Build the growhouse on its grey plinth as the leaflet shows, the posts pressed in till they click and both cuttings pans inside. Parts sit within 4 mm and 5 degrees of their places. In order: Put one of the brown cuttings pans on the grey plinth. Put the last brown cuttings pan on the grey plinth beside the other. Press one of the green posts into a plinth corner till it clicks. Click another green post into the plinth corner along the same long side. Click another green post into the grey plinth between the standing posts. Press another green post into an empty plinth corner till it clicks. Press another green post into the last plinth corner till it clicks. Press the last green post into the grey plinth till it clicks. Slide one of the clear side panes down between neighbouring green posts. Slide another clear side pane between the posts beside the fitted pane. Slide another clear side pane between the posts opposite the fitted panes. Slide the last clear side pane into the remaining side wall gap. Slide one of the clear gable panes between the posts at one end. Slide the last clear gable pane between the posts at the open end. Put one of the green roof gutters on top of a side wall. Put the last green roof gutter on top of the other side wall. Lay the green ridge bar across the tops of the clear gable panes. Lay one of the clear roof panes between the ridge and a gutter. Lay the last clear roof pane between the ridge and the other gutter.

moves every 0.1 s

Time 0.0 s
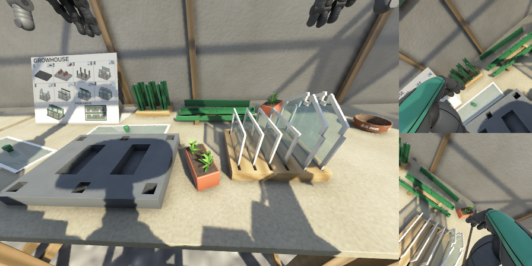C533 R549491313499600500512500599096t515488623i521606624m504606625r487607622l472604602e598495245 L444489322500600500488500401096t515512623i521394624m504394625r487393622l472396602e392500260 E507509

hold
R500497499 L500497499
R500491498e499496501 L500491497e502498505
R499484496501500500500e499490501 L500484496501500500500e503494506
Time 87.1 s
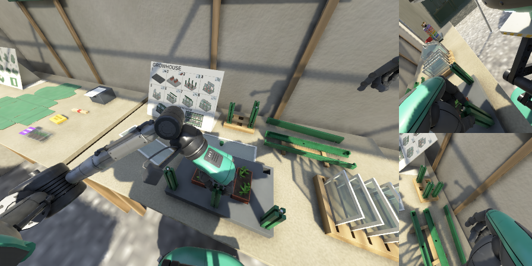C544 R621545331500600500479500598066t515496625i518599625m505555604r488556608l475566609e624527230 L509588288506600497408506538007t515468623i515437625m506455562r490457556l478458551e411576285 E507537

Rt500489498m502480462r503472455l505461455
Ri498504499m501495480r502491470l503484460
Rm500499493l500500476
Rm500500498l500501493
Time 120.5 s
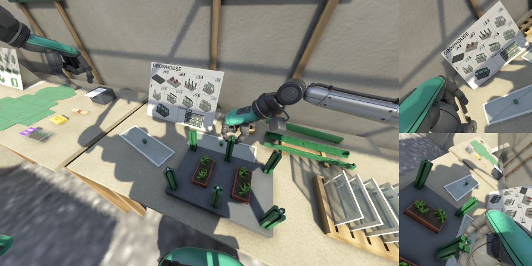C544 R525585330500600502409499541009t516530624i517562626m507545563r490543556l478542551e610534265 L403544358500600501454501411019t515477624i515430625m507456574r490460566l479461559e379543270 E507537

hold
hold
R501503499501501501500t504530488i504470486
R502508499501501502500t505541479i507460476
R502511499501500503500t506542478i508459475
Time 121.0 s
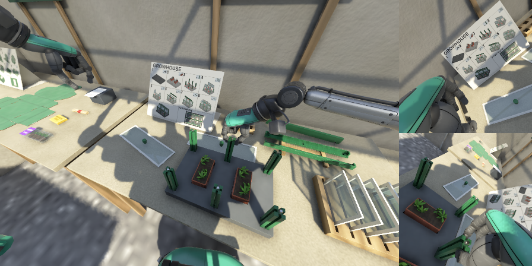C544 R526587330499600503409498541008t516530624i516561625m507545563r490543556l478542551e611535264 L403544358500600501454501411019t515477624i515430625m507456574r490460566l479461559e379543270 E507537

R501511499501500503500t506542478i508459475
R500513499
R500514499e500503500
R500519499e499502502
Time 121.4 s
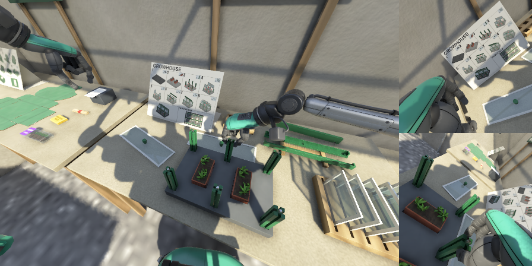C544 R526590331495600505409494541006t515533623i515563625m507545563r490543556l478542551e611537264 L403544358500600501454501411019t515477624i515430625m507456574r490460566l479461559e379543271 E507537

R501523499t505539479i509457474
R500522499
hold
hold
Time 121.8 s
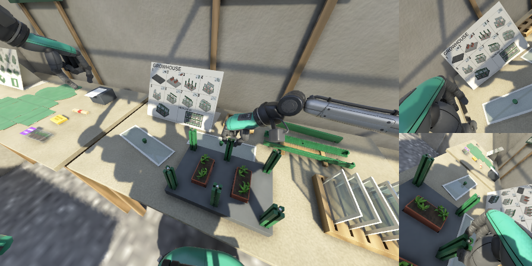C544 R526590331495600506409493542006t515533622i515563625m507545563r490543556l478542551e611536264 L403543358500600501454501411019t515477624i515430625m507456574r490460566l479461559e379543271 E507537

R500515500
R500508500
R499502500
R499497500
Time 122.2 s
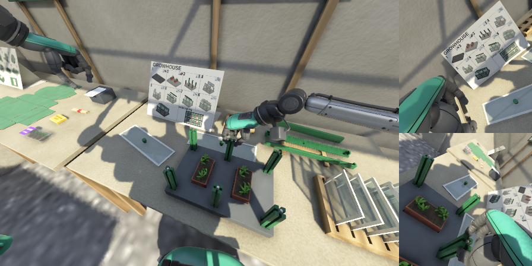C544 R526589330496600504409495542007t515532623i515563625m507545563r490543556l478542551e611536263 L403543358500600501454501411019t515477624i515430625m507456574r490460566l479461559e379543270 E507537

R499496499
hold
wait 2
Rt504531486i506466484
Rt501511497i502487497
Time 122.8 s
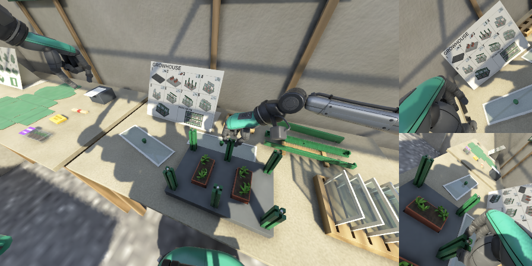C544 R526589330496600503409495542007t515532623i516563625m507545563r490543556l478542551e611536263 L403543358500600501454501411019t515477624i515430625m507456574r490460566l479461559e379543270 E507537

Rt500499500i500501500
hold
R500498499t500499499i500502499
Rt500499499i500502499
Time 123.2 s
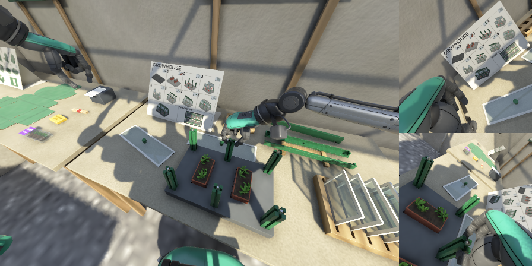C544 R526588330496600504409495541012t514528623i515566625m507545563r490543556l478542551e611536263 L403543358500600501454501411019t515477624i515430625m507456574r490460566l479461559e379543270 E507537

Rt500495500i500505500m500500502r500499501l500499501
Rt501494501i500505501m500499506r500500503l500500503
R501499500t501496501i500503501r500498506l500499504
R501494500m500500506r500499503l501497504
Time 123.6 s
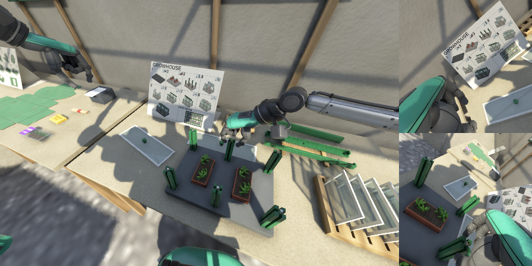C544 R526588330496600503409495541019t515523624i515571626m507544568r490542561l478541554e611535263 L403543358500600501454501411019t515477624i515430625m507456574r490460566l479461559e379543270 E507537

R500487500m500500506r500497504l501498505
R500484500r500499505
R500485500
R500490499r500500502l501500502
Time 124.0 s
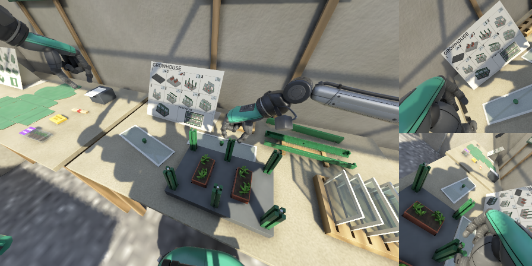C544 R526582330496600504409495541019t515523624i515571626m507544574r490540565l478539559e612534263 L403543358500600501454501411019t515477624i515430625m507456574r490460566l479461559e379543270 E507537

Rr500500501
Rl500500501
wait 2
Rt500496501i500505501m499500505
R500500500t500486502i502517502m499503521
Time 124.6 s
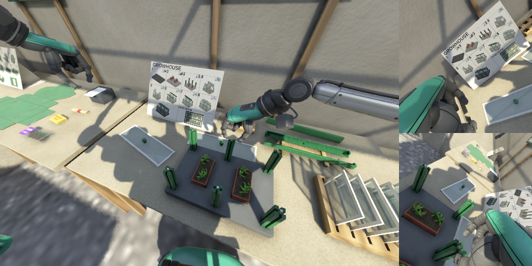C544 R526581330496600503409495541023t515521624i515574626m506543577r490540566l478539560e612533263 L403543358500600501454501411019t515477624i515430625m507456574r490460566l479461559e379543270 E507537

Rt500474501i505527500m497524542
Rt500471498i505525498m499548544
Rt500478497i506518497m500550528
Rm503537508
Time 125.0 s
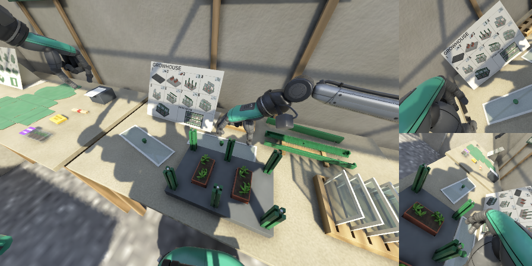C544 R526581330496600503409495541093t515490623i522604625m505592626r490540566l478539560e612533263 L403543358500600501454501411019t515477624i515430625m507456574r490460566l479461559e379543270 E507537

Rm502521500
hold
hold
R507494496t500503501i500497501m500496500
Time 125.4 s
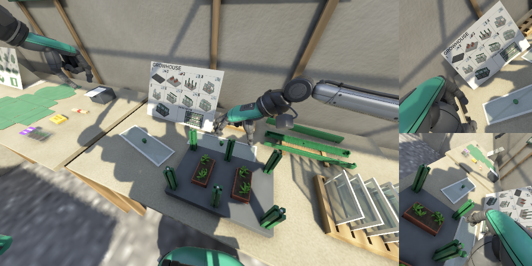C544 R526581330496600503409495541096t515488623i523606624m506606625r490540566l478539560e612533263 L403543358500600501454501411019t515477624i515430625m507456574r490460566l479461559e379543270 E507537

R515488491t500508501i500492501m500490500
R527483483t500511501i500489501m500488500
R537482477t500511501i500489500m500488500e520495464
R544483473500499501500t500512500i501490500m500488500e522496454
